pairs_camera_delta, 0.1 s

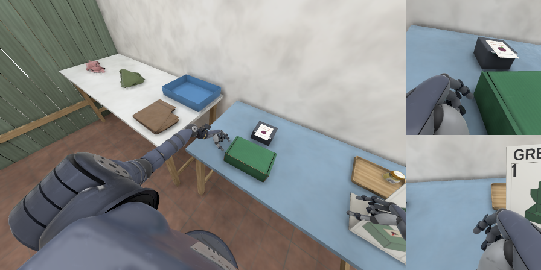R 555 255 488, -38 12 92, 80 -44 40, 47, tips 15 4 124, 15 89 125, 6 43 75, -10 40 66, -21 39 60. L 132 55 791, 63 75 19, -56 61 -56, 44, tips 15 -6 124, 15 -88 125, 6 -44 74, -10 -40 66, -21 -39 60. Base. Head 35 48. Camera 675, 0 -67 -74

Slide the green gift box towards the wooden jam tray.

R: position x=+0 y=+0 z=+0 grip=+1 thumb thumb_x=+0 thumb_y=+0 thumb_z=+0 index index_x=+0 index_y=+0 index_z=+0 middle middle_x=+0 middle_y=+0 middle_z=+0 ring ring_x=+0 ring_y=+0 ring_z=+0 little little_x=+0 little_y=+0 little_z=+0 | L: position x=+2 y=+1 z=-1 grip=-1 thumb thumb_x=+0 thumb_y=+0 thumb_z=+0 index index_x=+0 index_y=+0 index_z=+0 middle middle_x=+0 middle_y=+0 middle_z=+0 ring ring_x=+0 ring_y=+0 ring_z=+0 little little_x=+0 little_y=+0 little_z=+0 | base forward=+0 left=+0 turn_left=+0.0
